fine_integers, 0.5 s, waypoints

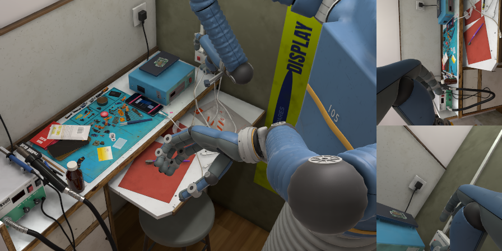R 329 -701 233, 12 -66 -74, 13 -73 67, 36, tips 27 33 187, 28 118 189, 11 70 119, -18 64 106. L 567 14 335, 76 20 -61, -25 97 0, 72, tips 27 -26 198, 37 -124 200, 7 -123 200, -22 -125 194. Camera 729 769 1240, -18 -72 -67, -98 21 3
32897,-70106,23260,23961,2126,874,3565,2652,3259,18656,2787,11833,18912,1089,6995,11941,-1850,6448,10619,56721,1399,33510,-2832,22181,1436,7178,2684,-2594,19819,3695,-12380,20013,676,-12343,19968,-2176,-12490,19384

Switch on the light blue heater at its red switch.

32904,-70198,23365,23850,2142,821,3642,2815,3176,18704,2790,11824,18917,1091,6997,11956,-1852,6448,10632,56734,1474,33478,-2836,22186,1409,7178,2685,-2605,19820,3693,-12460,20008,674,-12347,19965,-2175,-12506,19387
